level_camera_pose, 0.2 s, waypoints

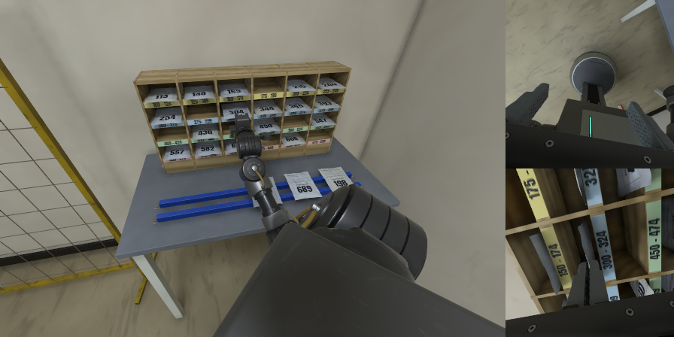R -56 365 765, -21 -1 98, 0 100 1, 3. L -274 112 -47, 0 100 0, 55 0 83, 110. Base. Head -57 39. Camera 1401, 0 63 78, 100 0 0
R486591441479499598500600501003 L431528238500600500555500583110 B500500500 E500500

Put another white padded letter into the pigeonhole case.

R484593448479499598500600501000
